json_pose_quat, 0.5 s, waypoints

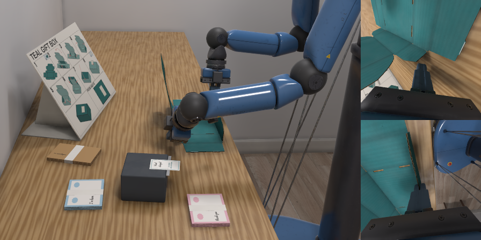R 367 -110 851, 4 27 -96, -100 0 -4, 1. L 530 98 834, 18 -68 -71, 6 73 -68, 0. Base. Camera 668 1430 1492, -11 -90 -41, -99 10 4
{"right": {"position": [0.367, -0.110, 0.851], "rotation": [0.108, -0.704, 0.697, 0.081], "gripper": 0.001}, "left": {"position": [0.530, 0.098, 0.834], "rotation": [0.096, -0.003, 0.924, -0.369], "gripper": 0.000}, "base": [0.000, 0.000, 0.000]}

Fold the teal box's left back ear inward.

{"right": {"position": [0.366, -0.110, 0.849], "rotation": [0.105, -0.705, 0.697, 0.081], "gripper": 0.000}, "left": {"position": [0.477, 0.074, 0.834], "rotation": [0.096, -0.002, 0.924, -0.370]}}
